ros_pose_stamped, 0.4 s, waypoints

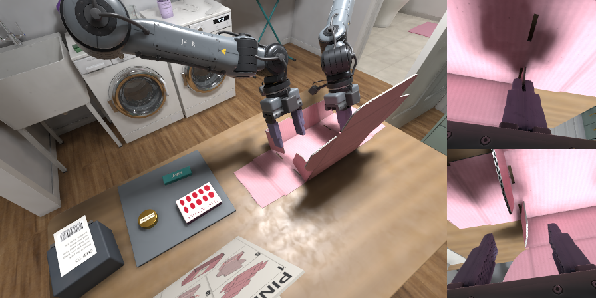R 372 -84 973, 51 1 -86, -2 100 0, 69. L 399 136 910, 51 2 -86, -4 100 0, 3. Base. Camera 658 -411 1418, -60 26 -76, 49 87 -9
right_pose: {position: {x: 0.3720, y: -0.0842, z: 0.9726}, orientation: {x: -0.012, y: 0.964, z: 0.003, w: 0.267}}
right_gripper: {position: 0.0685}
left_pose: {position: {x: 0.3987, y: 0.1359, z: 0.9100}, orientation: {x: -0.018, y: 0.964, z: 0.003, w: 0.266}}
left_gripper: {position: 0.0026}
base: {forward: 0.0000, left: 0.0000, turn_left: 0.000}

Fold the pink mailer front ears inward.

right_pose: {position: {x: 0.3705, y: -0.0869, z: 0.9715}, orientation: {x: -0.012, y: 0.962, z: 0.005, w: 0.273}}
right_gripper: {position: 0.0636}
left_pose: {position: {x: 0.3975, y: 0.1357, z: 0.9051}, orientation: {x: -0.016, y: 0.966, z: 0.002, w: 0.259}}
left_gripper: {position: 0.0035}
base: {forward: 0.0001, left: 0.0001, turn_left: 0.000}
